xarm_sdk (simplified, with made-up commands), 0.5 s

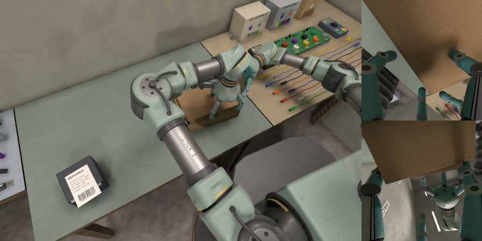R 546 -59 114, -25 96 -10, -72 -11 68, 142, tips 0 -80 148, 71 41 147, -71 41 147. L 460 19 95, 2 0 -100, 100 1 2, 109, tips 0 65 146, 53 -30 146, -54 -30 146. Base. Camera 88 348 763, 48 -21 -85, -39 -92 1
right.set_servo_cartesian([546.2, -58.6, 113.7, 98.6, 46.5, -159.4])
right.set_gripper_position(850)
right.move_thumb(0.0, -79.8, 147.9)
right.move_index(70.5, 41.2, 146.8)
right.move_middle(-71.5, 40.9, 147.1)
left.set_servo_cartesian([459.9, 18.7, 94.9, 178.8, 0.0, 90.6])
left.set_gripper_position(654)
left.move_thumb(0.0, 64.9, 145.8)
left.move_index(53.1, -30.3, 146.3)
left.move_middle(-53.9, -30.4, 146.5)
base.move(0.0, 0.0, 0.0)

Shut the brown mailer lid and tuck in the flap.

right.set_servo_cartesian([546.1, -58.5, 113.8, 98.5, 46.5, -159.4])
right.move_thumb(0.0, -81.8, 146.9)
right.move_index(70.4, 41.3, 147.2)
right.move_middle(-71.4, 40.8, 147.2)
left.set_servo_cartesian([457.9, 18.9, 88.7, 184.0, -0.1, 90.7])
left.set_gripper_position(618)
left.move_thumb(0.0, 55.8, 147.3)
left.move_index(53.4, -30.3, 146.2)
left.move_middle(-53.5, -30.3, 146.5)
base.move(0.0, 0.1, 0.0)
